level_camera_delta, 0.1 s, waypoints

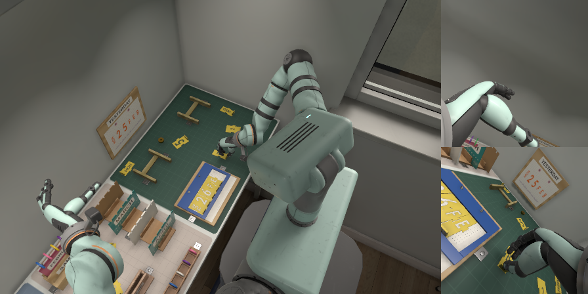R 23 1140 727, -1 100 1, -91 -1 41, 11, tips 13 27 104, 20 52 105, 5 51 105. L -303 609 311, 1 28 96, 100 1 -2, 81, tips 13 10 103, 18 -89 104, 3 -89 105. Base. Camera 1196, 0 83 55, 100 0 0

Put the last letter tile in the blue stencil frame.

R503507518500500499499t500500500i500499500m500500500 L499500499499500500500 B500500500
